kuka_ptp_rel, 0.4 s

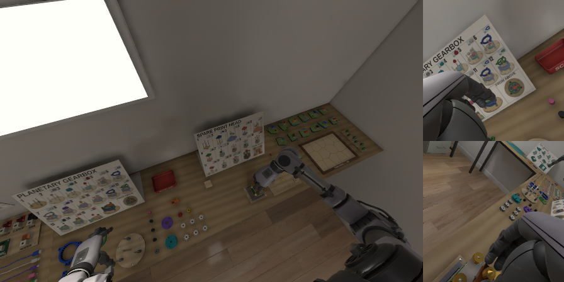R joints -15 45 110 80 -85 -85, 294 -360 131, 0 0 -100, -12 99 0, 21, tips 15 29 125, 22 65 125, 5 65 125, -11 40 66, -27 38 59. L joints -19 19 133 11 -76 13, 369 320 220, 0 0 -100, -100 0 0, 96, tips 15 12 123, 26 -105 124, 5 -106 125, -16 -106 122, -40 -102 103. Torso joints 711. Base. Head -28 58. Camera 221 -32 910, 47 -25 -85, -47 -88 0

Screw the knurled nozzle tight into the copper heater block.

R: PTP_REL {A1 -0.02, A2 0.02, A3 -0.01, A4 0.03, A5 0.11, A6 -0.33}
R: GRIP(10.2)
R: SET_thumb({thumb_x 0.0, thumb_y 6.4, thumb_z 0.0})
R: SET_index({index_x -0.1, index_y -5.0, index_z -0.2})
R: SET_middle({middle_x 0.0, middle_y -5.1, middle_z -0.5})
L: PTP_REL {A1 0.01, A2 0.05, A3 0.01, A4 0.02, A5 -0.01, A6 0.03}
